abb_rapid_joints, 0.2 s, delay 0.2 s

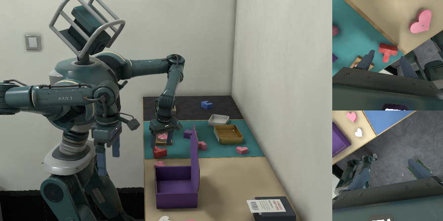R joints 33 117 -23 108 115 -95 6, 292 -497 301, 0 0 -100, 0 -100 0, 110. L joints 90 40 -108 128 -93 84 43, 293 155 65, -15 15 -98, -71 -71 0, 71. Torso joints 438. Base. Camera 714 -1663 929, -20 91 -36, 98 21 0
T_ROB_R: MoveAbsJ [32.8,117.1,-22.8,107.6,115.3,-94.8,5.8], vmax, fine, tool0;
T_ROB_R: g_MoveTo 110.0;
T_ROB_L: MoveAbsJ [89.9,40.2,-108.2,127.8,-93.2,84.4,42.7], vmax, fine, tool0;
T_ROB_L: g_MoveTo 71.1;
Set_torso [437.7];
Set_base [0.0,0.0,0.0];

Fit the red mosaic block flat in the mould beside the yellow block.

T_ROB_L: MoveAbsJ [87.3,39.0,-109.8,125.9,-96.2,83.0,43.5], vmax, fine, tool0;
Set_base [-0.1,0.1,0.0];
